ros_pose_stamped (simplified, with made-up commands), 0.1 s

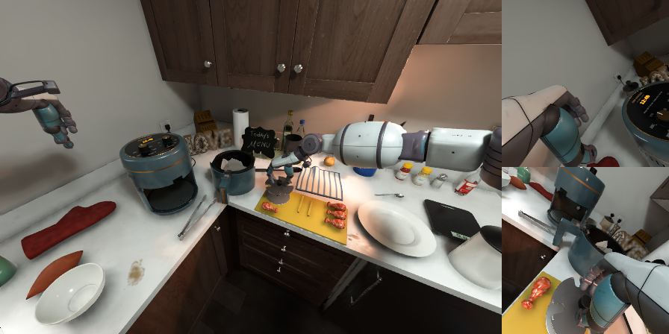R 749 -136 1020, 0 0 -100, 48 88 0, 38, tips 22 29 153, 34 87 155, 9 88 154. L 599 549 1330, 21 13 -97, -82 -51 -25, 49, tips 22 -23 153, 30 -93 154, 6 -93 154. Base. Head 0 36. Camera 138 -1 1547, 81 0 -59, 0 -100 0
right_pose: {position: {x: 0.7490, y: -0.1357, z: 1.0196}, orientation: {x: -0.248, y: -0.969, z: -0.001, w: 0.001}}
right_gripper: {position: 0.0383}
right_thumb: {thumb_x: 0.0216, thumb_y: 0.0288, thumb_z: 0.1531}
right_index: {index_x: 0.0340, index_y: 0.0872, index_z: 0.1547}
right_middle: {middle_x: 0.0088, middle_y: 0.0877, middle_z: 0.1544}
left_pose: {position: {x: 0.5990, y: 0.5490, z: 1.3304}, orientation: {x: -0.866, y: 0.483, z: -0.062, w: 0.111}}
left_gripper: {position: 0.0494}
left_thumb: {thumb_x: 0.0215, thumb_y: -0.0232, thumb_z: 0.1529}
left_index: {index_x: 0.0297, index_y: -0.0931, index_z: 0.1542}
left_middle: {middle_x: 0.0060, middle_y: -0.0929, middle_z: 0.1545}
base: {forward: 0.0000, left: 0.0000, turn_left: 0.000}
head: {pan: 0.001, tilt: 0.628}

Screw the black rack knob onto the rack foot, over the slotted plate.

right_pose: {position: {x: 0.7490, y: -0.1357, z: 1.0196}, orientation: {x: -0.111, y: -0.994, z: -0.001, w: 0.001}}
right_thumb: {thumb_x: 0.0217, thumb_y: 0.0291, thumb_z: 0.1532}
right_index: {index_x: 0.0340, index_y: 0.0865, index_z: 0.1547}
left_pose: {position: {x: 0.5992, y: 0.5495, z: 1.3300}, orientation: {x: -0.867, y: 0.483, z: -0.062, w: 0.111}}
left_gripper: {position: 0.0491}
left_thumb: {thumb_x: 0.0217, thumb_y: -0.0231, thumb_z: 0.1529}
left_index: {index_x: 0.0296, index_y: -0.0931, index_z: 0.1542}
left_middle: {middle_x: 0.0060, middle_y: -0.0930, middle_z: 0.1550}
base: {forward: 0.0000, left: 0.0001, turn_left: 0.000}
